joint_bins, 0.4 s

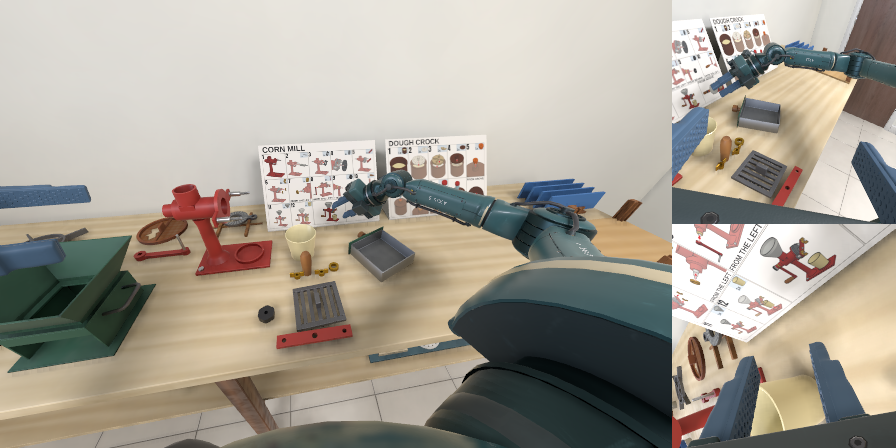R joints 50 68 -53 89 -94 40 57, 597 -376 126, 70 32 -64, -39 -57 -72, 39. L joints 48 35 -13 112 -66 77 -29, 414 94 374, 1 -98 -20, -100 -1 -1, 110. Torso joints 362. Base. Head -32 36. Camera 103 -47 506, 68 -43 -59, -53 -85 0

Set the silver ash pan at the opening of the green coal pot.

154 117 117 131 82 187 196 107 128 128 128 128 128 128 128 255 128 128 128 128 128 128
